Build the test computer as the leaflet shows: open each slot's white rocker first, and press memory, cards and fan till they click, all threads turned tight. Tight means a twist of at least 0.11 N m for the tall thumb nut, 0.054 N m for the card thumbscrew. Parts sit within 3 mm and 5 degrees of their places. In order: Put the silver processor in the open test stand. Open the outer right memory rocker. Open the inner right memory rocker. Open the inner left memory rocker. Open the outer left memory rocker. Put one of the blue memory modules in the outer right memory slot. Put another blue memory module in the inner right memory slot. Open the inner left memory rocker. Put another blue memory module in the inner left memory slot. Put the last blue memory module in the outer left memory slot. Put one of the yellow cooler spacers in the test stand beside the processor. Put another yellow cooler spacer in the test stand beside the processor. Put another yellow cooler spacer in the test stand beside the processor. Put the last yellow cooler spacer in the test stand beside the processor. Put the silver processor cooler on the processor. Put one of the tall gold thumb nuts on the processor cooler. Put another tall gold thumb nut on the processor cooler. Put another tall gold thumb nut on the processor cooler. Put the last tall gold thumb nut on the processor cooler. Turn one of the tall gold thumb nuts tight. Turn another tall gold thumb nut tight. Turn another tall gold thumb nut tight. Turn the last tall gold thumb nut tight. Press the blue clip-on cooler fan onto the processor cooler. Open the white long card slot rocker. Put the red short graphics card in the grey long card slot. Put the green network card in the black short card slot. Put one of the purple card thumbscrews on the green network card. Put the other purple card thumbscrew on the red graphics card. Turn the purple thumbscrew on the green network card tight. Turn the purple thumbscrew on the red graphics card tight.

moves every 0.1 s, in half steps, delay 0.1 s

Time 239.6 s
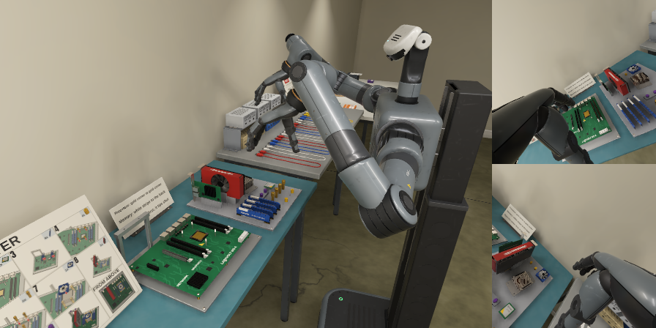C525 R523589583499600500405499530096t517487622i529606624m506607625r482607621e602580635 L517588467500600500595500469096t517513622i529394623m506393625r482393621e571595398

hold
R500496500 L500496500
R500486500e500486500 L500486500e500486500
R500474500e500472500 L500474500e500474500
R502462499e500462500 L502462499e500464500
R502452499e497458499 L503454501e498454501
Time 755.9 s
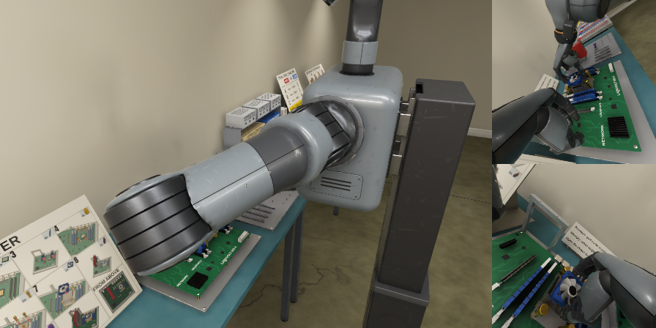C525 R460651475500600501410500543052t516513624i527581625m506581624r487542557e565621498 L450645426499600499505499400020t517471624i525435624m506435625r487459566e474553328

R502504499501500502500
R502510499501498502500
R502514499
R500512500
R500506500
Rt505534492m500484496r500501500
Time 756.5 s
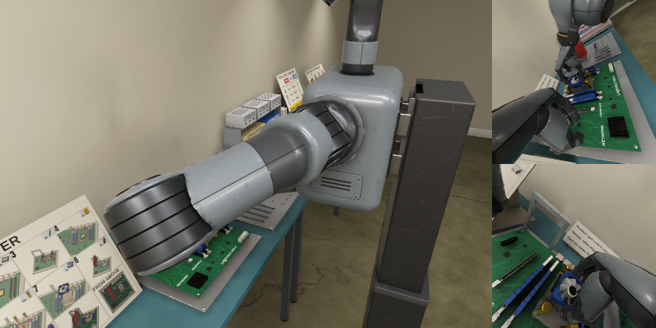C525 R460653475500600501409499542052t516512624i527581625m506581624r487542557e566621498 L450645426499600499505499400020t517471624i525435624m506435625r487459566e474553328

hold
hold
R500510500
R500518500
R500526500
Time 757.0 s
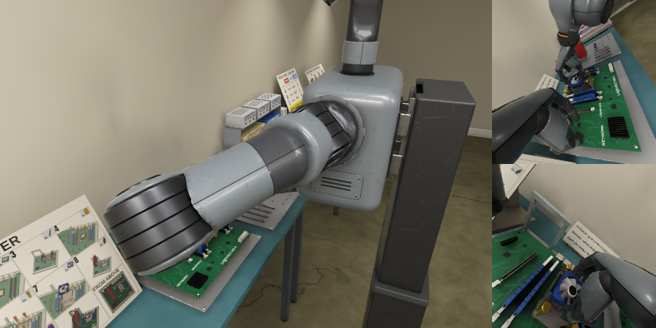C525 R460653475499600501409499542052t517512624i527581625m506581624r486543557e566621498 L450645426499600499505499400020t517471624i525435624m506435625r487459566e474553328

R500532500
R502532499t503534492i499484498
hold
hold
R502518499
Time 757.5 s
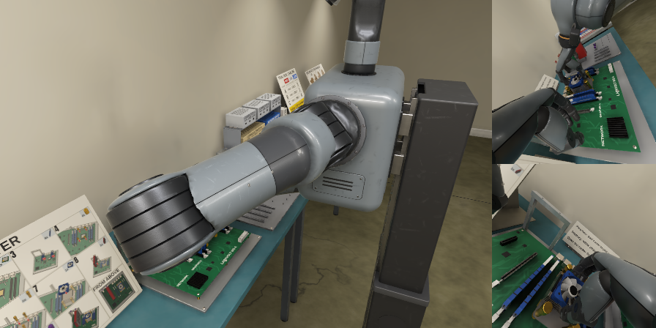C525 R460654475498600501409497542052t516512623i527580624m506580624r486543557e566621498 L450645426499600499505499400020t517471624i525435624m506435625r487459566e474553328

R502506499
R502498499
R502490499
R502490499
hold
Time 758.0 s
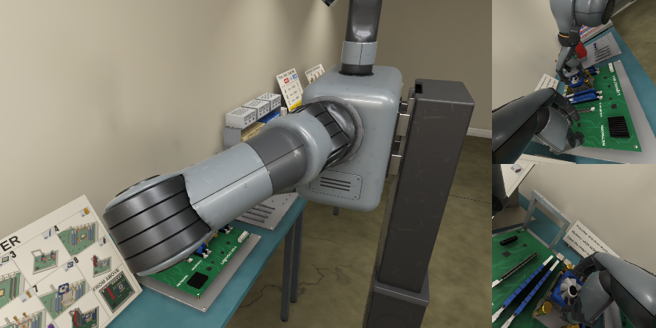C525 R460654475499600501409499542052t516512623i527581625m506580624r486543557e566621498 L450645426500600499505499400020t517471624i525435624m506435625r487459566e474553328

hold
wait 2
Rt501518498i499491499m500492498 Lt500494500i500504500m500505500
Rt500501500i500500501m500499500
Rt500499500i500501500m500501500 Li500505500m500505500
Rt500499500i500502500m500502500 Lt500496500i500505500m500504500
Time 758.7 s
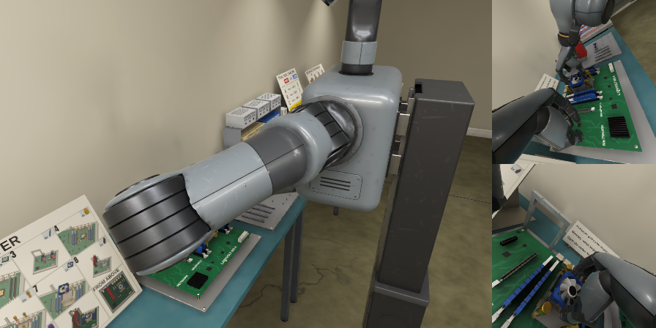C525 R460653475499600501409499542055t516511624i527582625m506582624r486543557e566621498 L450645426500600499505499400011t517467624i525438625m506439625r487459566e474553328

R502496499t500499500i500502500m500502500 Lt500497499i500501500m500502499
Rt500498500i500502500m500502500 Lt501488496i500505498m500506497r500500498
Rt501493500i501507500m500507500r500499504 Lt500497499i500502499m500502499r500500501
Rt501495500r500498506 Lt501491498i500505499m500504499r500500499
Rt501497500i500503500m500503500r500498507 Lt501487495i499508498m500506498r500500497
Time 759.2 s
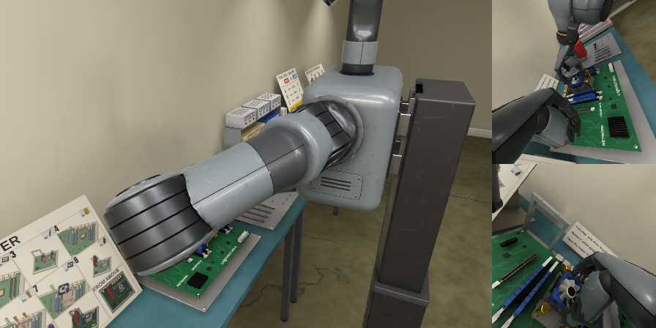C525 R460652475499600501409499542065t516506624i527588625m506587625r487542559e566621498 L450645426499600499505499400000t517459622i524444623m506445623r487459566e474553328

Ri500498500r500499505 Lt502484493i499509497m500508497r500500497
R500490500t500501500r500500504 L505506506500506500500t499508502i500498501m500496502r500500502
R500472500m500499500 L514518515500518500500
R501464506500496500500 L522530527499530498500r500500503
R503470516500488500500 L528538535499540498500e463520543
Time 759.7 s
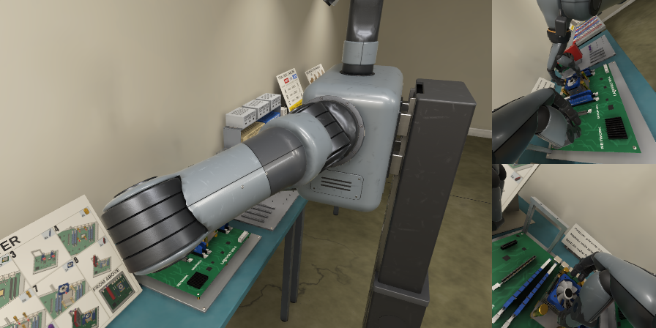C525 R460648475499600501409499542067t517505624i527588625m506588625r487541566e565621498 L452648428500600499496499400001t517461623i524443624m506444624r487459566e473554330

R506478526500480500500e509490536 L533540540500542500500e462524550
R509484531499478498500e511486541 L533540540500542500500
R510486539499474498500 L530536534500538500500
R511486550500466500500 L522528527500530500500
R515484562500460500500 L515518517500518500500
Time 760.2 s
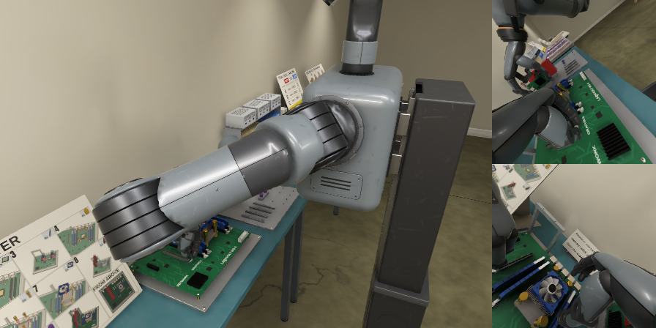C525 R462643483500600501402500522066t517505624i527588625m506588625r487541566e568618507 L460658438500600499459499409004t516463623i524443625m506443624r487459567e464562343

R517482572500456500500 L508506507500508500500
R519484575500452500500
R519484575499452498500
R517484576499452498500
R517486576497452499500
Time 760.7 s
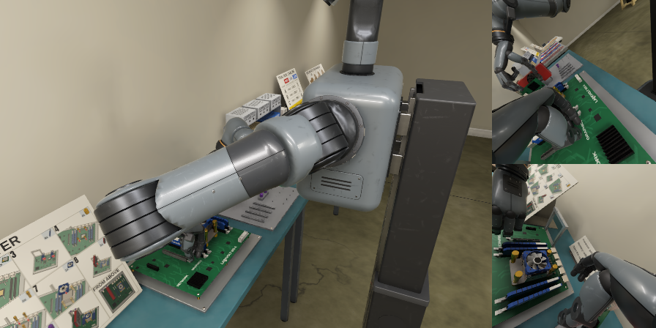C525 R467639503500600502402501478066t517505624i527588625m506588625r487541566e576607526 L462660440500600499454499411004t516463623i524443625m506443624r487459567e462564346

R517488576497452499500
R518486578499452498500
R518486578500452500500
R517488576497452499500
R516492570497454499500
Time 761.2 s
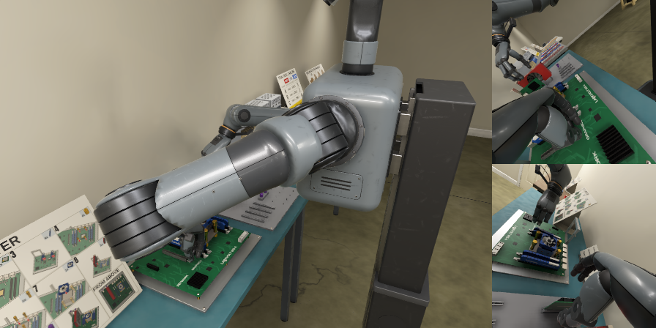C525 R472636524500600501423500437066t517505624i527588625m506588625r487541566e579591541 L462660440500600499454499411004t516463623i524443625m506443624r487459567e462564346

R513494563499460498500
R511500550499468498500
R509502538500476500500
R507508528500480500500
R506514522499484498500
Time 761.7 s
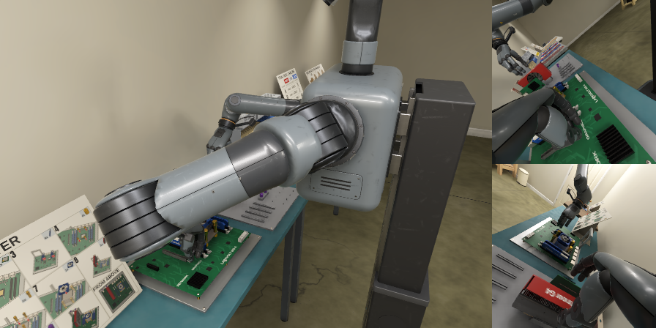C525 R475635538500600500447500415066t517505624i527588625m506588625r487541566e573586545 L462660440500600499454499411004t516463623i524443625m506443624r487459567e462564346

R504516513499490498500
R501508506
hold
R502500499502500499500
hold
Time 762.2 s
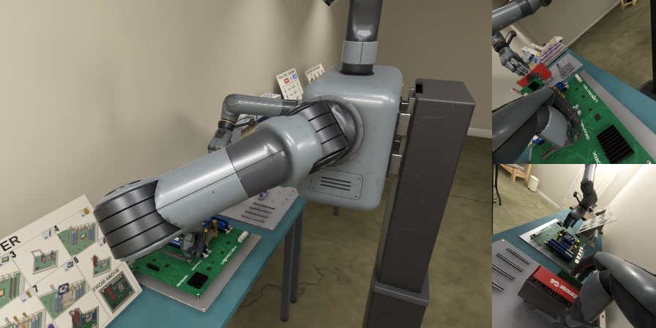C525 R476637540500600499452500412066t517505624i527588625m506588625r487541566e571586544 L462660440500600499454499411004t516463623i524443625m506443624r487459567e462564346

hold
hold
R500516500t500504500i500497500m500496500
R499530498 L500502500
R499534498t500501500i500501500m500499500 L500512500
R500528500t500508500i500497500m500496500 L500524500
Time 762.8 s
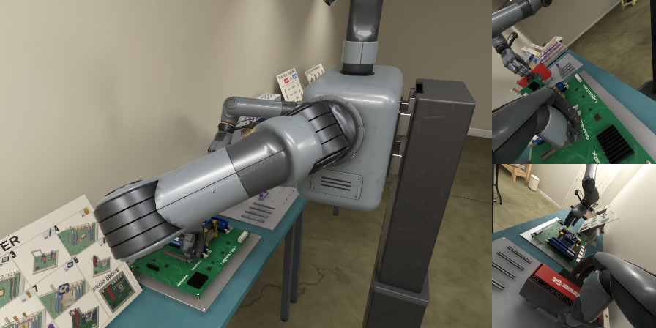C525 R476641540501600500452500412061t517508624i527586625m506585625r487541566e570587544 L462660440500600499454499411004t516463623i524443625m506443624r487459567e462564346

R500518500t500501500i500499500m500499500 L499528498
Rt500507500i500497500m500496500 L499526498
Rt500498500i500499500m500501500 L500520496
L498512496m500497503
L496492497
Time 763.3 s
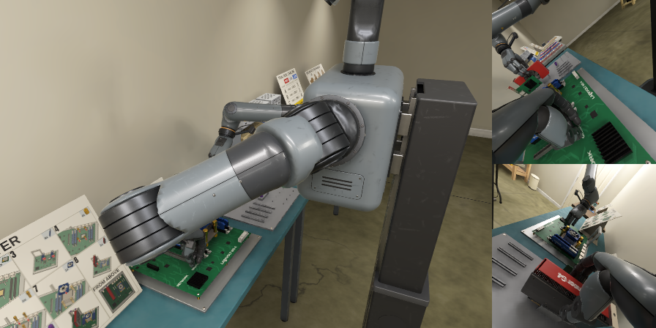C525 R476645540500600500452500412054t517513624i527584625m506582625r487541566e570588543 L462665440500600500454499411003t516463623i524443625m506446622r487459567e462567347

L496476497m500496503
L499470498500496500500
L503474496500490500500m500500499
L505480491500482500500m500501499
L506484486500476500500
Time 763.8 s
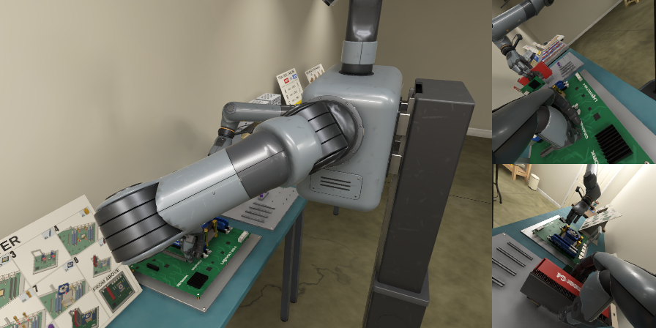C525 R476645540501600500452500412057t517510624i527584625m506584625r487541566e570588543 L462660439500600499457499410004t516464623i524443625m506442625r487459567e463564344

L506490484500476500500
L504494485500478500500
L506496484500476500500
L509496482500472500500
L508496480500472500500
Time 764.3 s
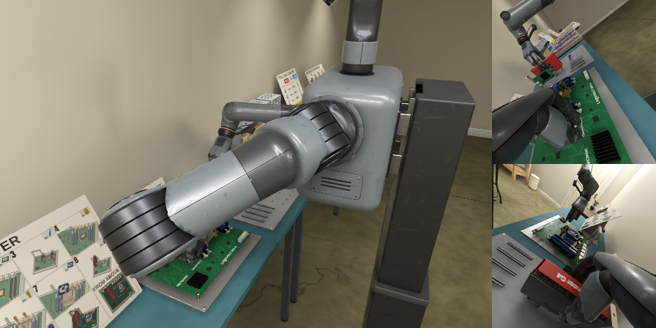C525 R476645540501600500452500412057t517510624i527584625m506584625r487541566e570588543 L463657435500600499479499402004t516464623i524443625m506443624r487459567e468563337

L508498480500474500500
L507500479501474502500
L507500479501470502500
L510500475500466500500
L510502475500464500500
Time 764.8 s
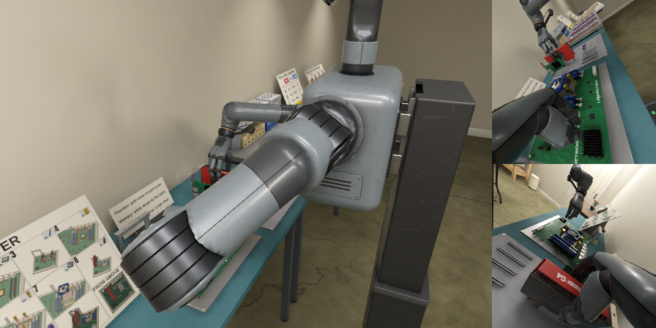C525 R476645540501600500452500412057t517510624i527584625m506584625r487541566e570588543 L465656430500600499505499400004t516464623i524443625m506443624r487459567e478567327

L511502472500462500500
L512502470500458500500
L513502467501454502500
L515502466501452502500e557520476
L514502464500452500500e556516477
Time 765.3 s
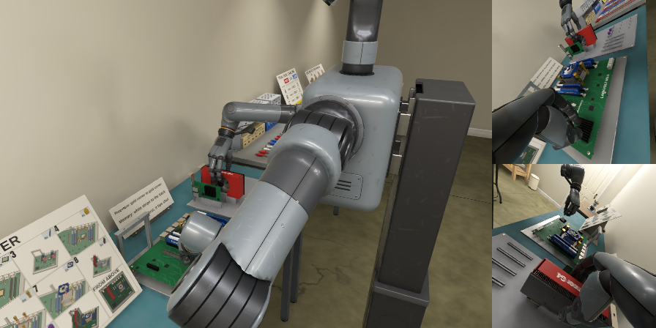C525 R476645540501600500452500412057t517510624i527584625m506584625r487541566e570588543 L468657422500600499543499410004t516464623i524443625m506443624r487459567e493573319

L512502465500452500500e557520481
L513502467500454500500e556520486
L512502470498458501500e551520491
L510502475498464501500e539518494
L508502480500472500500
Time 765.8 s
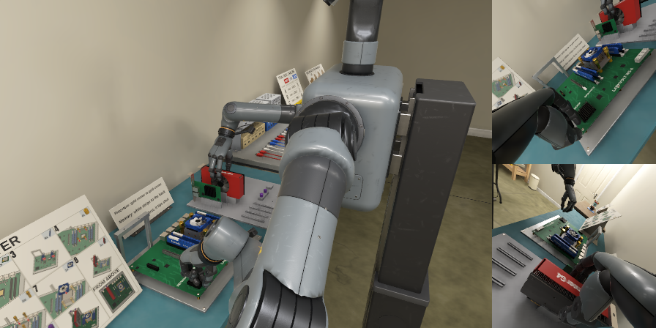C525 R476645540501600500452500412057t517510624i527584625m506584625r487541566e570588543 L472657412500600499577499437004t516464623i524443625m506443624r487459567e508577314

L505502491500486500500
L501500497
hold
hold
Rt500503500i500498500m500497500
Rt500505500i500496500m500495500
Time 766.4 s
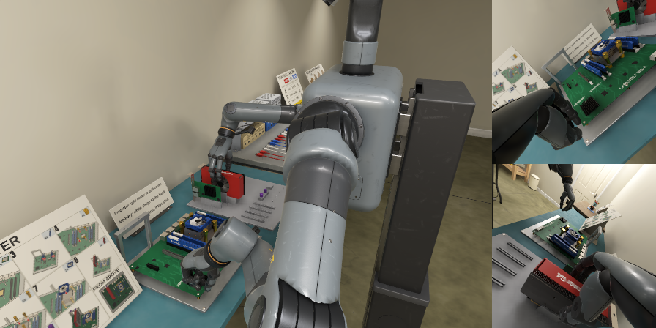C525 R476645540501600500452500412057t517510624i527584625m506584625r487541566e570588543 L473657410500600499585499447004t516464623i524443625m506443624r487459567e511579314

Ri500496500m500495500
Rt500504500i500495500m500495500
Rt500504500i500495500m500495500
Rt500504500i499494500m500495500
Rt500504500i499494500m500495500
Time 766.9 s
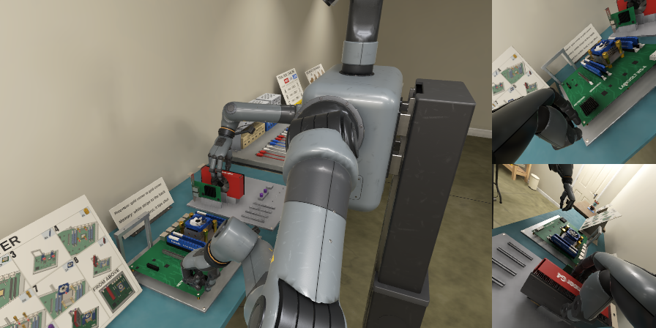C525 R476645540501600500452500412043t517516624i526577625m506576625r487541566e570588543 L473657410500600499585499447004t516464623i524443625m506443624r487459567e511579314

Rt500504500i499494500m500495500
Rt500501500m500499500
Rt501513497i499493498m500494498r500500499
Rt502528492i499486496m500488495r500500497
Rt504539486i498481494m500482493
R500496500t504537487r500500497
R500482500t504537487i498479494m500481493r500500497
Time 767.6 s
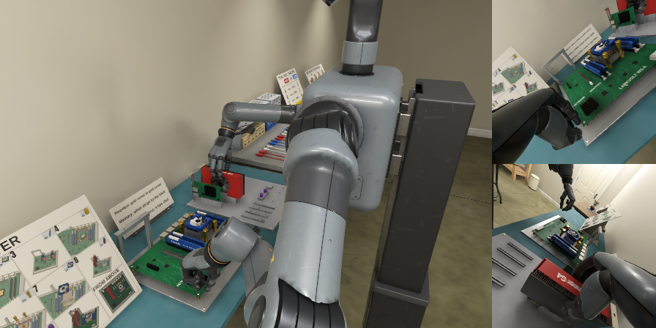C525 R476645540501600500452500412035t516521623i526572625m506573624r487541564e570588543 L473657410500600499585499447004t516464623i524443625m506443624r487459567e511579314

R500466500
R499456498501500502500r500500497
R499452498
R500456500t505538486r500501497
R500462500
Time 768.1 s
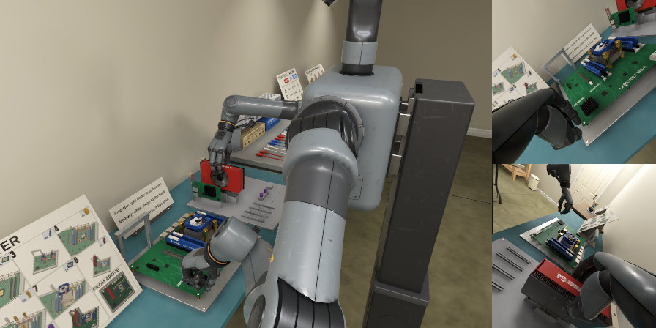C525 R476637540500600500452500412035t516521623i526571625m506572624r487541560e571586544 L473657410500600499585499447004t516464623i524443625m506443624r487459567e511579314

R500476500
Rr500501498
hold
hold
hold
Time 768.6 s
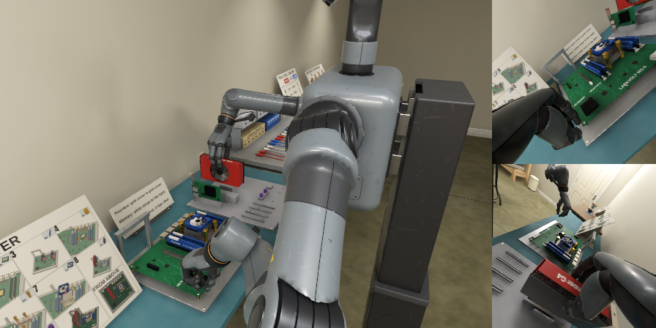C525 R476632540500600500452500412035t516521623i526571625m506572624r486542556e571584545 L473657410500600499585499447004t516464623i524443625m506443624r487459567e511579314

hold
L500500500500502500500
L497500508500512500500
L494502519500526500500
L490502525500536500500
L488502530500544500500
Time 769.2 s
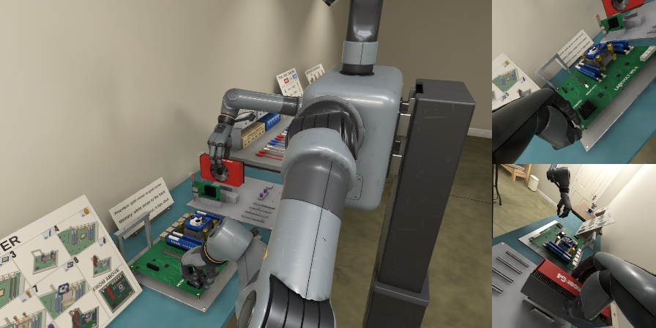C525 R476632540500600500452500412035t516521623i526571625m506572624r486542556e571584545 L472657413500600499577499436004t516464623i524443625m506443624r487459567e508578314

L487502533500548500500
L489502532500548500500
L489502532502548499500
Rt506538486 L487502533502548499500
L487502533502548499500
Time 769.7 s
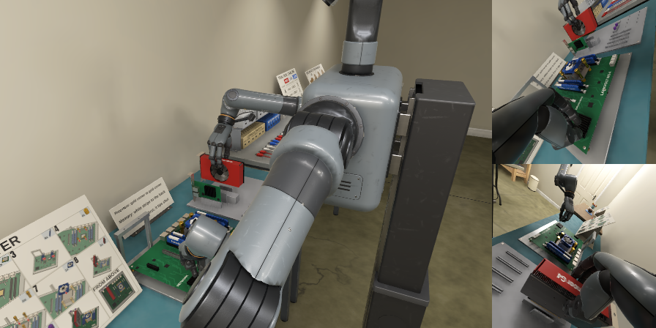C525 R476632540500600500452500412035t516521623i526571625m506572624r486542556e571584545 L468658422500600499541499409004t516464623i524443625m506443624r487459567e494574318

L487502533500548500500
L487502533500548500500
L490502534499548498500
L489502532499548498500
L487502533500548500500
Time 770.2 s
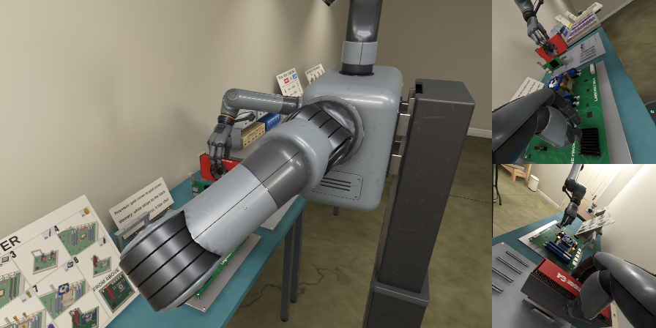C525 R476632540500600500452500412035t517521623i526571625m506572624r486542556e571584545 L465659431500600499496499400004t516464623i524443625m506443624r487459567e476567329

L488502530500548500500e434454570
L489502528499544498500e445464569
L490500525499536498500e464484553
L496500520499528498500e478498537
L500498509500516500500
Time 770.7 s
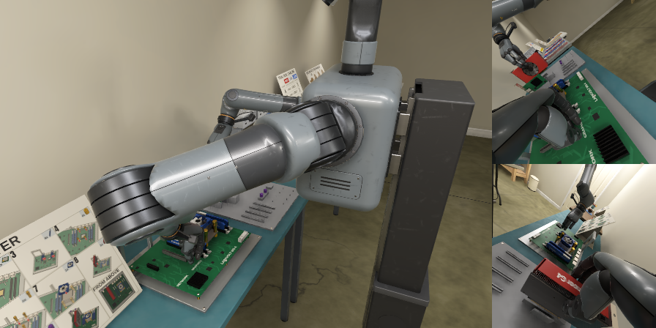C525 R476633541500600500452500412035t517521623i526571625m506572624r486542556e571584545 L462660439500600499458499409004t516464623i524443625m506443624r487459567e461559346

L501498502
hold
hold
hold
hold
hold
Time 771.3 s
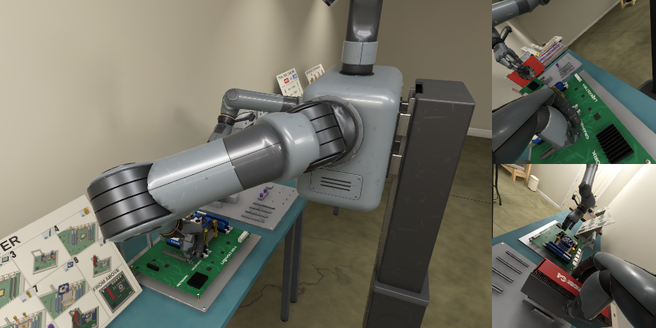C525 R476632540500600500452500412035t517521623i526571625m506572624r486542556e571584545 L461660439500600499454499411004t516464623i524443625m506443624r487459567e460559349

L502512499
L502524499
L502528499
L500524500
L500514500
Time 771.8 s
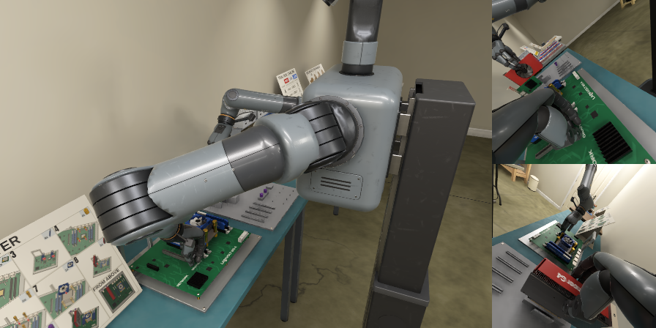C525 R476632540500600500452500412035t517521623i526571625m506572624r486542556e571584545 L462664439500600499454499411004t516464623i524443625m506443624r487459567e460562350

L497508495
L497494495m500496503
L497478495499498498500
R499496498 L498472496499496498500m500497502
L502474495500490500500m500500501
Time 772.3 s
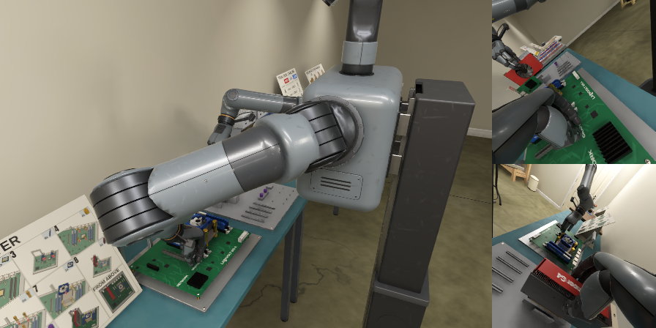C525 R476632540500600500452500412035t517521623i526571625m506572624r486542556e571584545 L461663439500600499454499411004t516464623i524443625m506442625r487459567e460561349

L506478490500482500500m500501499
L506484486500476500500m500501499
L506490484500476500500
L506492484500478500500
L507494483500476500500
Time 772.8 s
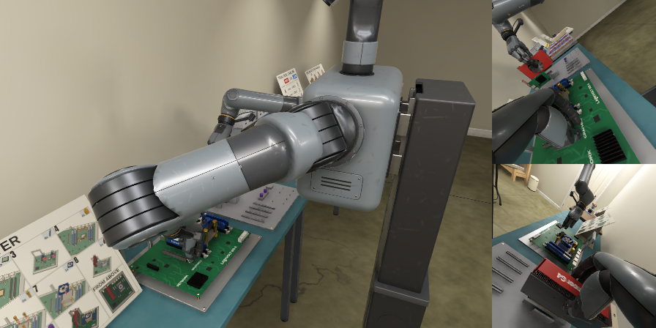C525 R476632540500600500452500412035t517521623i526571625m506572624r486542556e571584545 L462658437500600499470499405004t516464623i524443625m506443624r487459567e463558343

L510496480500472500500
L510498480501472502500
L508498480501474502500
L508498480502472499500
L506500477502470499500
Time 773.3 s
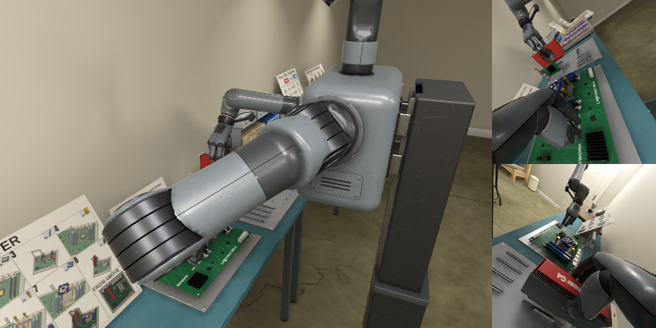C525 R476632540500600500452500412035t517521623i526571625m506572624r486542556e571584545 L465657432500600499494498400004t516464623i524443625m506443624r487459567e471562333

L510500475500468500500
L512500474501466502500
L512500470501460502500
L513502467500456500500
L513502467500454500500
